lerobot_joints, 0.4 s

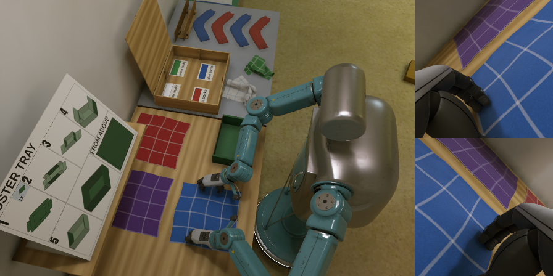R joints 72 -9 -92 81 25 -87 89, 470 134 16, 1 0 -100, 100 6 1, 52, tips 15 13 125, 21 80 126, 4 81 125. L joints 63 79 -84 123 28 -50 72, 455 349 16, 2 0 -100, -100 -6 -2, 52, tips 15 -14 124, 21 -80 125, 4 -80 125. Torso joints 251. Base. Camera 358 618 1256, 13 -50 -85, -97 -25 0
{"right_j1.pos": 72.4, "right_j2.pos": -8.9, "right_j3.pos": -92.0, "right_j4.pos": 81.0, "right_j5.pos": 24.8, "right_j6.pos": -87.0, "right_j7.pos": 88.6, "right_grip.pos": 54, "right_thumb_x.pos": 15.3, "right_thumb_y.pos": 13.4, "right_thumb_z.pos": 124.6, "right_index_x.pos": 20.8, "right_index_y.pos": 80.5, "right_index_z.pos": 125.8, "right_middle_x.pos": 4.4, "right_middle_y.pos": 80.7, "right_middle_z.pos": 125.3, "left_j1.pos": 63.4, "left_j2.pos": 78.7, "left_j3.pos": -84.1, "left_j4.pos": 122.6, "left_j5.pos": 27.6, "left_j6.pos": -49.8, "left_j7.pos": 72.3, "left_grip.pos": 54, "left_thumb_x.pos": 15.0, "left_thumb_y.pos": -13.8, "left_thumb_z.pos": 124.4, "left_index_x.pos": 21.1, "left_index_y.pos": -80.3, "left_index_z.pos": 125.1, "left_middle_x.pos": 4.0, "left_middle_y.pos": -80.4, "left_middle_z.pos": 124.9, "t1.pos": 250.7, "forward.pos": 0.0, "left.pos": 0.0, "turn_left.pos": 0.0}

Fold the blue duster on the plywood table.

{"right_j1.pos": 72.1, "right_j2.pos": -9.1, "right_j3.pos": -92.2, "right_j4.pos": 80.2, "right_j5.pos": 24.6, "right_j6.pos": -86.4, "right_j7.pos": 88.6, "right_grip.pos": 54, "right_thumb_x.pos": 15.5, "right_thumb_y.pos": 13.1, "right_thumb_z.pos": 124.7, "right_index_x.pos": 20.7, "right_index_y.pos": 80.7, "right_index_z.pos": 125.9, "right_middle_x.pos": 4.4, "right_middle_y.pos": 80.4, "right_middle_z.pos": 125.9, "left_j1.pos": 62.9, "left_j2.pos": 78.4, "left_j3.pos": -84.3, "left_j4.pos": 122.1, "left_j5.pos": 26.9, "left_j6.pos": -49.4, "left_j7.pos": 72.7, "left_grip.pos": 55, "left_thumb_x.pos": 15.1, "left_thumb_y.pos": -13.4, "left_thumb_z.pos": 124.4, "left_index_x.pos": 21.1, "left_index_y.pos": -80.5, "left_index_z.pos": 125.1, "left_middle_x.pos": 3.9, "left_middle_y.pos": -80.3, "left_middle_z.pos": 124.9, "t1.pos": 250.3, "forward.pos": -0.2, "left.pos": 0.0, "turn_left.pos": 0.0}
